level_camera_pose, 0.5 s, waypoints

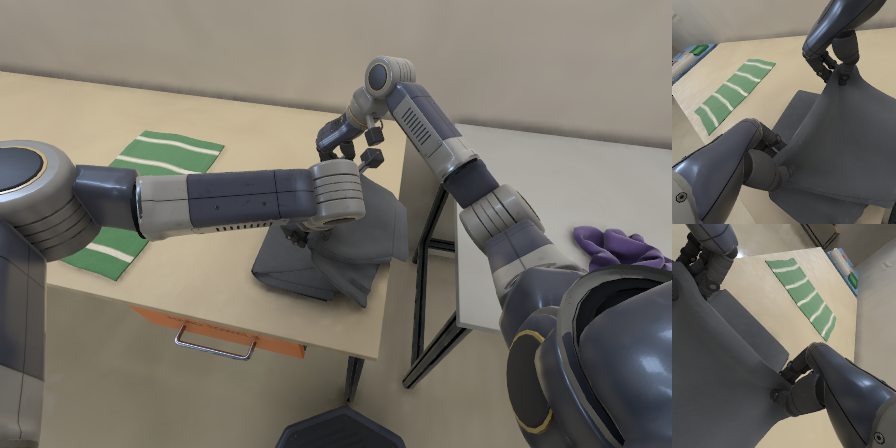R 6 486 539, 12 99 9, -99 11 8, 2, tips 19 34 125, 22 52 126, 6 49 127, -13 47 122, -28 87 110. L -31 486 356, 20 98 4, 72 -12 -69, 1, tips 17 -36 124, 22 -55 126, 1 -50 127, -13 -47 122, -28 -49 110. Base. Head -18 52. Camera 1434, 0 79 61, 100 0 0
R501622385512599509401511508002t500500500i500500500m500500500r500500500l500500500 L492621339520598504572488431001t500500500i500500500m500500500r500500500l500500500 B500500500 E500500

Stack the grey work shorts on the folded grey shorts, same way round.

R484638388520597511402519508000t499533485i497482492m499489494l500501499 L475638342524597499571481432000t502468485i497519491m504512494r500500499
